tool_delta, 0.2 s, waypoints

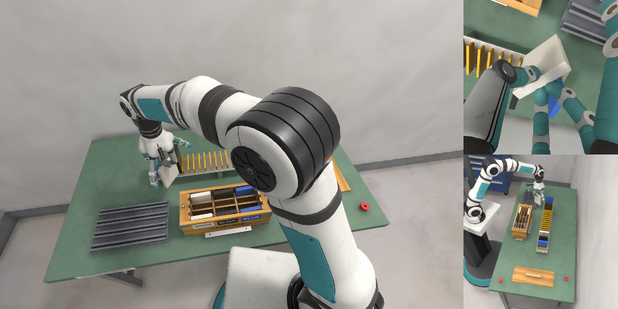R -224 572 413, 0 100 0, -90 0 43, 10, tips 0 -14 146, 90 -29 145, 7 10 146, -7 10 146, -100 -32 140. Base. Camera 826, 0 79 62, 100 0 0

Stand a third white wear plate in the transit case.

R505466499501501527490t500515491i500500500m496489493r504488493l500500500 B500500500
